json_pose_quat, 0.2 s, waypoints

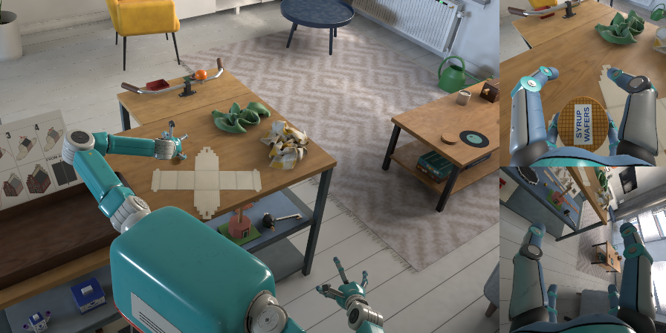R 342 -305 160, 66 62 -43, 74 -61 28, 126, tips 0 -73 123, 72 0 123, 0 72 123, -72 0 123. L 502 545 139, 71 44 -55, 70 -40 59, 93, tips 0 53 123, 53 0 123, 0 -54 123, -54 0 123. Base. Camera -593 -595 1348, 63 44 -64, 62 -79 6
{"right": {"position": [0.342, -0.305, 0.160], "rotation": [0.117, -0.729, -0.426, -0.522], "gripper": 0.126, "thumb": [0.000, -0.073, 0.123], "index": [0.072, 0.000, 0.123], "middle": [0.000, 0.072, 0.123], "ring": [-0.072, 0.000, 0.123]}, "left": {"position": [0.502, 0.545, 0.139], "rotation": [0.057, 0.691, 0.544, 0.471], "gripper": 0.093, "thumb": [0.000, 0.053, 0.123], "index": [0.053, 0.000, 0.123], "middle": [0.000, -0.054, 0.123], "ring": [-0.054, 0.000, 0.123]}, "base": [0.000, 0.000, 0.000]}

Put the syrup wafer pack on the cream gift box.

{"right": {"position": [0.343, -0.305, 0.159]}, "left": {"position": [0.525, 0.489, 0.130], "rotation": [0.065, 0.700, 0.532, 0.472], "gripper": 0.079, "middle": [0.000, -0.044, 0.123], "ring": [-0.042, 0.000, 0.123]}}
